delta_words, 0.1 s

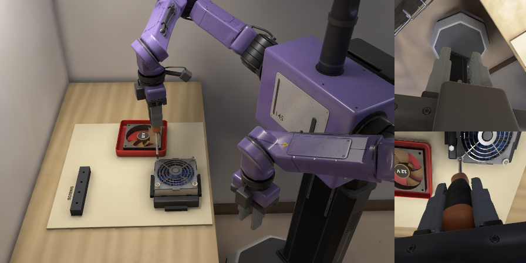R -100 719 921, 2 100 0, 30 -1 -96, 30. L 136 765 617, 0 100 0, -68 0 73, 26. Camera 948, 1 64 77, 100 -2 0

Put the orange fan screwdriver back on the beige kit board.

R right 1 up 15 near 6 cw 10 close 9 L right 1 tipaway 0
